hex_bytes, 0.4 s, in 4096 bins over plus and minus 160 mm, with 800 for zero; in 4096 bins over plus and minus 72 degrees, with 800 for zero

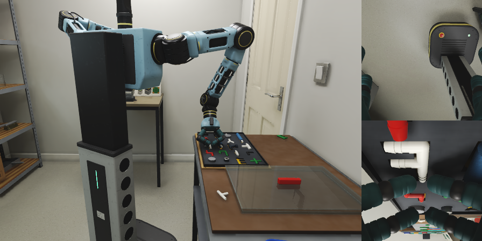R 137 397 921, 0 83 -55, 100 0 1, 8, tips 19 -12 110, 19 13 110, -19 11 109, -19 -11 109. L -333 136 1435, 0 100 0, 87 0 -50, 112, tips 19 66 131, 19 -66 131, -19 -66 131, -19 66 131. Base. Camera 430, 0 29 96, 100 -1 0

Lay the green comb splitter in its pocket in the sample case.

76A82372780081D7F8E138008017F38007F97F38008118008007EF7FF800800800800800800000800800800800800800800800800800800800800800800
